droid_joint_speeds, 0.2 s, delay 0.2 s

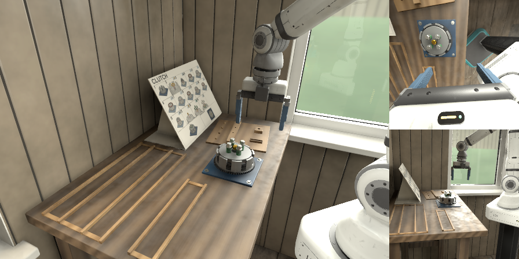R joints 77 -2 127 0 55 54, 138 -338 211, 0 -1 -100, -75 66 -1, 110. Torso joints 504. Base. Camera 540 220 507, -31 -84 -44, -94 34 1

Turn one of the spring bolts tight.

done
